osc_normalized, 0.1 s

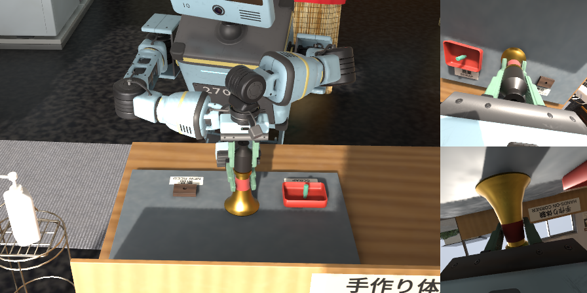R 633 155 88, 87 35 -35, -37 93 0, 40. L 624 151 152, 0 0 -100, 28 -96 0, 43. Base. Camera 1740 388 933, -81 -21 -54, -26 97 0

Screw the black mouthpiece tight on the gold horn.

[0.000, 0.000, 0.000, 0.000, 0.000, 0.000, 0.53, 0.000, 0.000, 0.000, -0.001, 0.001, -0.356, 0.43, 0.000, 0.000, 0.000]
